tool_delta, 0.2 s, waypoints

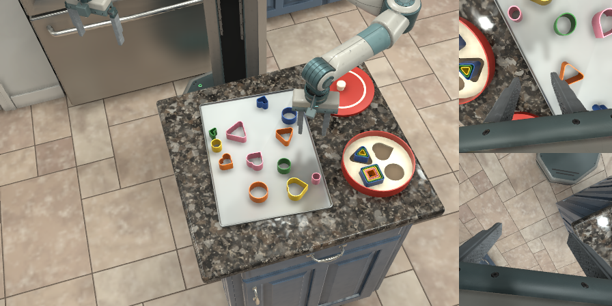R -478 1246 1242, 0 100 0, 94 0 -33, 128. L 173 1390 954, 0 100 0, -99 0 13, 59. Base. Camera 1481, -5 84 53, 100 6 0

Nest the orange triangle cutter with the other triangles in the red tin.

R500500500500500500500 L487558512500500516500
